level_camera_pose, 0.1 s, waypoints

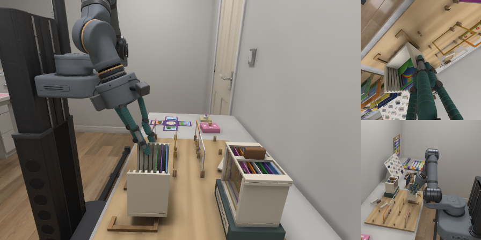R -81 251 484, 39 92 1, -6 1 100, 21. Base. Camera 398, 1 33 94, 100 -4 0
R480563371539592501494501600021 B500500500

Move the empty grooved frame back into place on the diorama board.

R478564370542591499499501600016
